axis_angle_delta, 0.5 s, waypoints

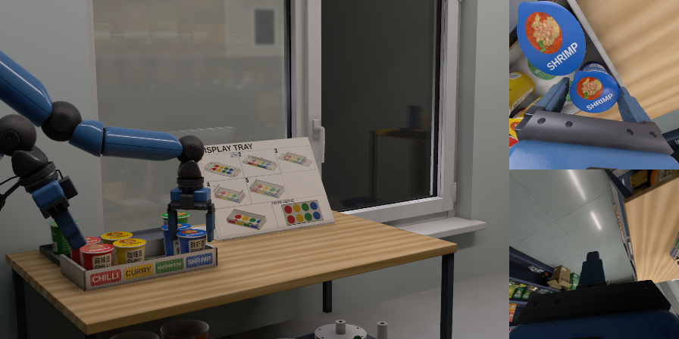R 347 -261 1022, 44 0 -90, 0 100 0, 0. L 653 186 901, 0 0 -100, 87 -49 0, 88. Base. Camera 290 -1612 1357, 28 95 -16, 96 -29 -2

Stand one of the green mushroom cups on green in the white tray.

right position: 0.0 0.0 0.0; rotation: 0.93 -0.37 0.02 0.1; gripper: 0.0
left position: -0.1 3.2 5.0
base: 0.0 0.0 0.0
